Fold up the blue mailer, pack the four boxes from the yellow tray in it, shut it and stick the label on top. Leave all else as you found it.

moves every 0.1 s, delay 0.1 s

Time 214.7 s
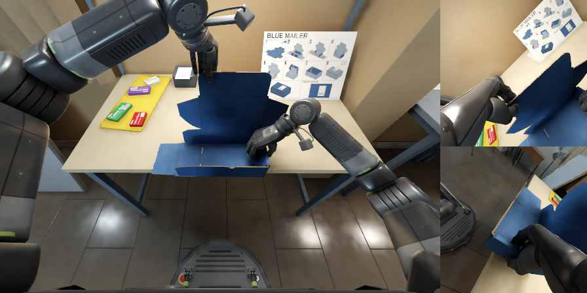C553 R537629333506600497400506502020t515532624i521566625m504568624r488567621l473566609e604596278 L492565357500600500483500401000t517455621i521442625m504443625r487446622l472445609e417542306 E500549

R503500499500500513500
R503500499500500513500
R502500499501500513500t503526489m500493498r500496499 Li499516493r500499500
R501500500501500513500
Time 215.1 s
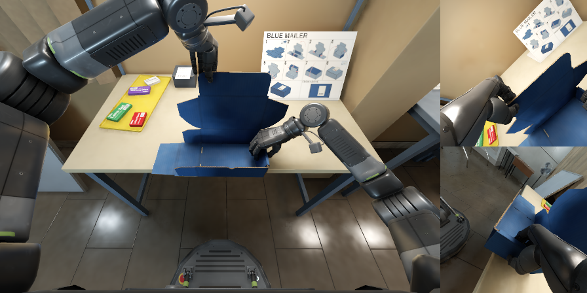C553 R538629333492600496400492502013t515537622i521564625m504565624r488566621l473564609e606598274 L492565357500600500483500401000t517455621i521442625m504443625r487446623l472445609e417542306 E500549

R501500500501500511500i499483494m500493498l500498500
R500499500i499483494m500493498r500498500
Rl500498500 Lr500502499
R499498500500501502500i500483494l500498500
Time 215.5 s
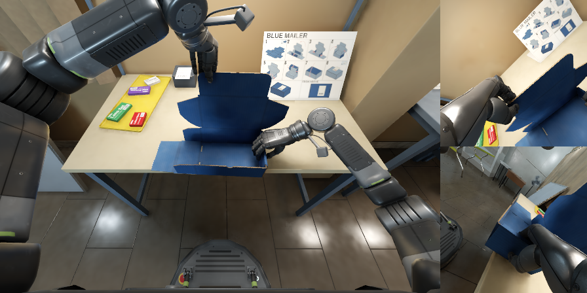C553 R539629333479598497402479501004t516542621i520560624m504561623r488562620l473563610e607600271 L492565357500600500483500401000t517455621i521442625m503443625r487444623l472445609e417541306 E500549

Rt502520491r500498500
Rt502521491l500497499
R499498500501500500500m501494498
hold
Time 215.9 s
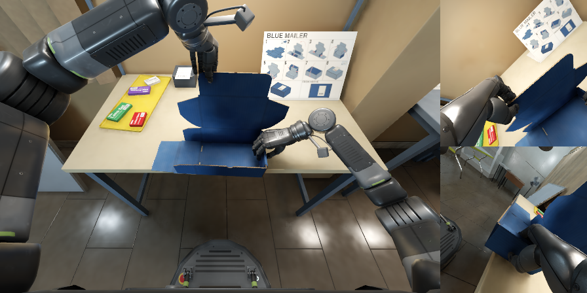C553 R539629333478597497402478502004t516542621i521560625m504561623r488561621l472562610e607600270 L492565357500600500483500401000t517455621i521442625m504443625r487445623l472445609e417542306 E500549

Ri499483493r500497499
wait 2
R498499500500500497500t501518492i500486495m500495498l501498500 Lm501504498r501500500
R497500500500500493500t500513495i500489496m500496498r500499500
R497500500500500490500t499510497i500491497m500497499
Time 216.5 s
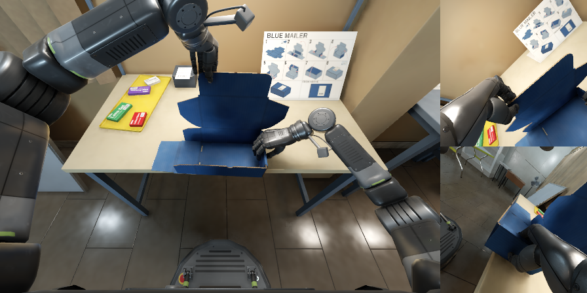C553 R539629333480598497402480501004t516542622i521560625m505560624r487561621l472562609e607600271 L492565357500600500483500401000t517455621i521442625m504443625r487445623l472445609e417542306 E500549

R497501499500500490500t499508498m500498499
R497502499500501489500t499507498
R498503500500500488500t499506498i499493497m500499499l500499500
R498504500500500488500t499506498i499494498
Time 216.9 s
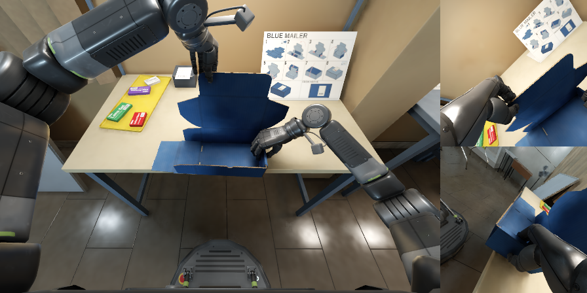C553 R538629333493600497400493502005t516540623i521560625m504560623r487560621l473560609e606598274 L492565357500600500483500401000t517455621i521442625m504443625r488444623l472445609e417542306 E500549

R498505499499500489500t499505498
R499505499499500490500t499506498m500499500
R499505500500500492500l500499500
R500504500500500494500
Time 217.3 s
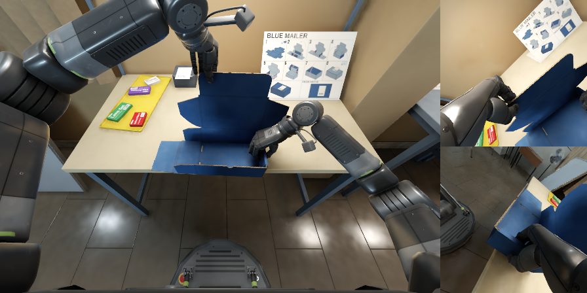C553 R538630333508600496400508501006t515539623i521559625m504560623r487560621l473560609e604596278 L492565357500600500483500401000t517455621i521442625m504443625r488444623l472445609e417542306 E500549

hold
R501503499500500499500t500507498i500495499
hold
hold
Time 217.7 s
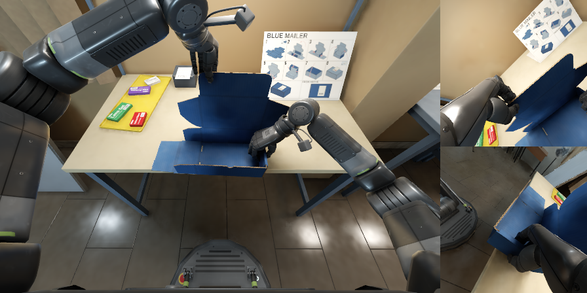C553 R538630333512599497401512502006t515539623i521559625m504560623r487560621l473559609e603596280 L492565357500600500483500401000t517455621i521442625m504443625r488444623l472445609e417542306 E500549

L501503500t501490496i499508497m500502499
L501501501t501500500i500501500m500501500
Lt500501500i500499500m500499500r500499500l500499500
Lt500502500i500498500m500498500r500498500l500498500
R501502499 Lt500502500i500498500m500497500r500497500l500497500
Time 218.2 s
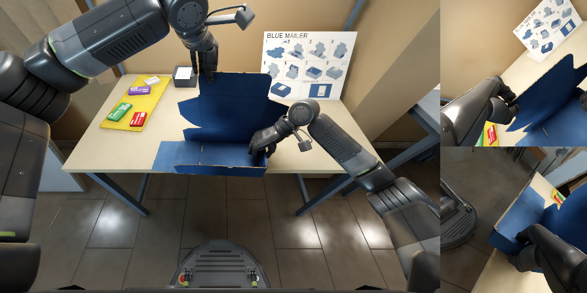C553 R538630333512599497401512502006t515539623i521559625m504560623r487560621l473559609e603596279 L492565358500600500483499401000t517457622i521441625m504443625r488444623l472444609e418541306 E500549

L500497499t500499500i500501500m500499500r500499500l500499500
L500480499t499507501i500495500m500495500r500493500l500493500
L500463498500501500500i500497500m500497500l500493500
R501502499 L505461488502505499500t499514502i500491500m500492500r500490499l500488500
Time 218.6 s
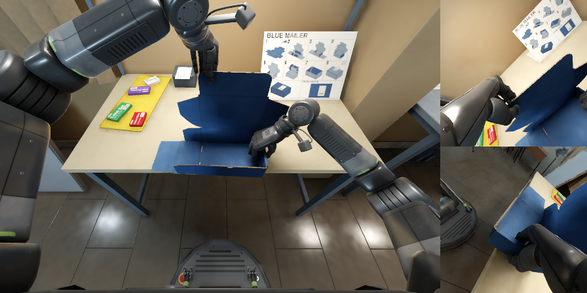C553 R538630333512599497401512502006t515539623i521559625m504560623r487560621l473559609e603596279 L492563358499600499483499401004t517458622i521439625m504440625r488441623l472441609e418540306 E500549

L510473476504510498500t499517502i500488500m500488500r500491499l499486500
L515492460507516498500t499521501i500483500m500486500r500487499l500487500
L519506450508520497500t499520501i500484500m500484500r500483500l500483500e483511496
L521521449508522496500i500490500r500488500l501488500e481519496
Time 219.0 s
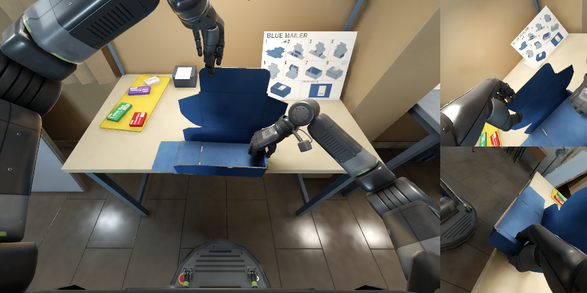C553 R538630333512599497401512502006t515539623i521559625m504560623r487560621l473559609e603596279 L496553349501600504471505405035t516477624i521425625m504427625r488429622l471425610e417537305 E500549

Rt501507498m500498500 L520531454507524495500i500496500m500493500r500492500
L519543463505525495500t500503500
L518550471503525496500
R501502499497501501500 L518553475502525496500
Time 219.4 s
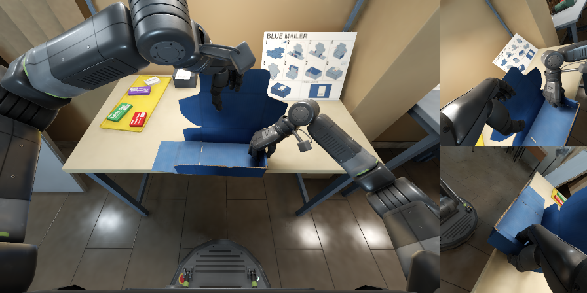C553 R538630333512599497401512502006t515539623i521559625m504560624r487560621l473559609e603596280 L506567331511599513439517422059t515490624i521416625m504416625r488416622l472413610e410551303 E500549

R501502500495502503500 L518553476503525496500
R501502500494502504500 L517554476503525495500e491539490
R501502499494502504500 L517554476503524495500
R502502499494502504500 L517554477503524495500
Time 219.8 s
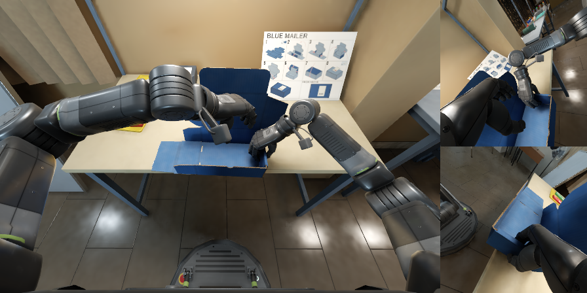C553 R538630333508599491400508503006t515539623i521559625m504560624r487560621l473559609e602596280 L513589321521597511418524448060t515491624i521416625m504416625r488415622l472413610e406567300 E500549

R501502500494502504500 L516550478503523496500
R501502499496502503500 L510533485502515497500
R501502499498501501500
hold
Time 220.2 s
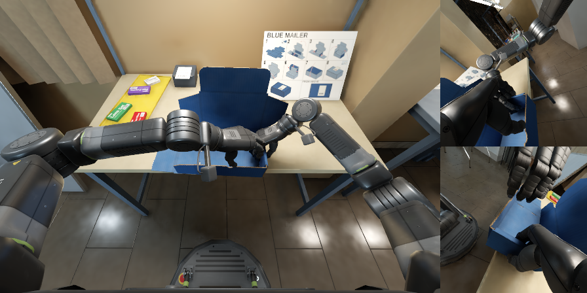C553 R538630333503599484400504505006t515539623i521559625m504560624r487560621l473559609e602596280 L519605314528596509409529471060t515491624i521416625m504416625r488415622l472413610e406575297 E500549

hold
Li500499500
Lt516494501i501490499m500496501r500499500
Lt543470494i502472494m500481502r499489500l499497499
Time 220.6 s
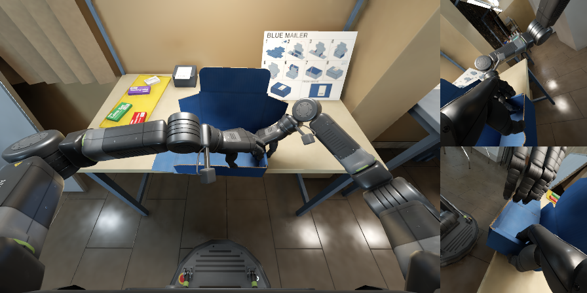C553 R538630333503599484400504505006t515539623i521559625m504560624r487560621l473559609e602596280 L519605314528596508409529472061t518490625i521414625m504415625r488415622l472413610e406576297 E500549

Lt554446478i504455483m500456495r498468496l496489496
Lt538429460i505454475m500447485r496450483l491475486
Lt502431454i503472482m500457481r496458481l490469479
Lt486454468i502488490r497472481
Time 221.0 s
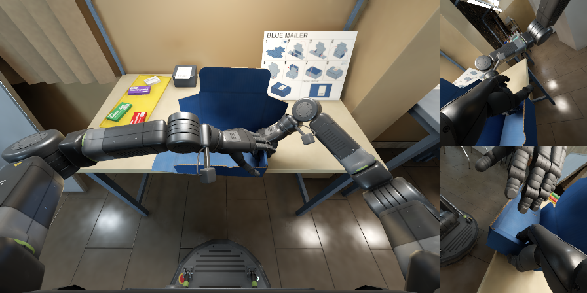C553 R538630333503599484400504505006t515539623i521559625m504560624r487560621l473559609e602596280 L519605314528596508409529472043t573419590i526363603m504361614r484368609l464390598e406576297 E500549

Lt484477484i501494493m500490491r498487489l496489490
Lt492493496m500492492r499494494l498496495
L502503498500501500500t495498500r500498497l499498497
L515519495500504500500i500499499
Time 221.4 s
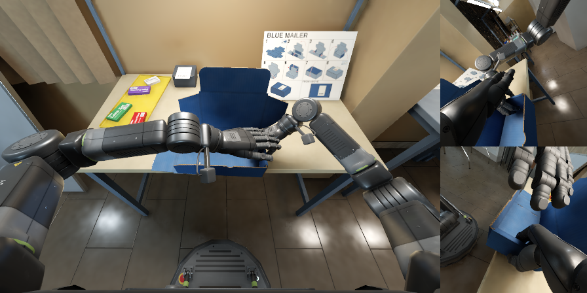C553 R538630333503599484400504505006t515539623i521559625m504560624r487560621l473559609e602596280 L519605314528596508409529472029t557397574i527357597m504348603r482357600l460378586e406576297 E500549

L529536492500507500500t498500501r500501500
L538546490500509500500t500500499r500501500
L538548491500509500500r500497496
L529546497500506500500
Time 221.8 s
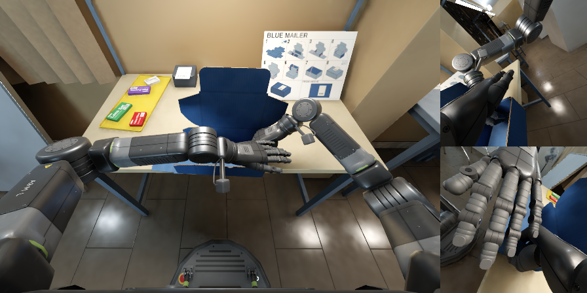C553 R538630333503599484400504505006t515539623i521559625m504560624r487560621l473559609e602596280 L532622311528596505406529482030t555396574i527357597m504347602r483361604l460377585e418585299 E500549

L518540504500503500500
L508531505e510509498
L502521502
L499514499
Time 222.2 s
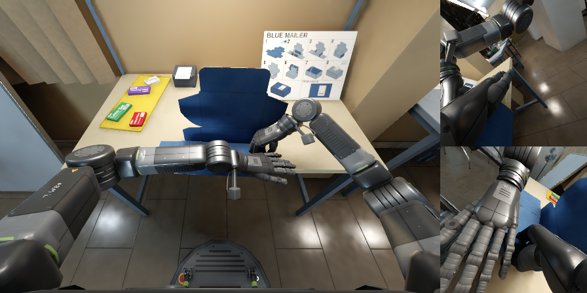C553 R538630333503599484400504505006t515539623i521559625m504560624r487560621l473559609e602596280 L537634312528596504405529485030t555396574i527357597m504347602r483358602l460377585e423589298 E500549

L498514499
L495514499
L493514498r499497495
L493514498r499496495
